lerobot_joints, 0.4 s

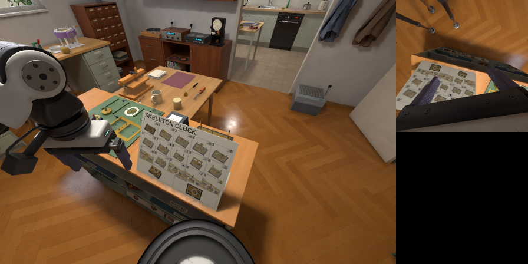R joints -113 104 56 128 57 106 157, 453 219 352, 0 0 -100, 0 100 0, 110. Torso joints 668. Base. Camera 251 -3 661, 70 -2 -71, -3 -100 0
{"j1.pos": -113.5, "j2.pos": 104.1, "j3.pos": 55.8, "j4.pos": 127.7, "j5.pos": 56.7, "j6.pos": 106.4, "j7.pos": 156.5, "grip.pos": 100, "t1.pos": 667.5, "forward.pos": 0.0, "left.pos": 0.0, "turn_left.pos": 0.0}

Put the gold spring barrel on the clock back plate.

{"j1.pos": -113.5, "j2.pos": 104.1, "j3.pos": 55.8, "j4.pos": 127.7, "j5.pos": 56.7, "j6.pos": 106.4, "j7.pos": 156.5, "grip.pos": 100, "t1.pos": 667.5, "forward.pos": 27.4, "left.pos": 80.5, "turn_left.pos": -4.3}
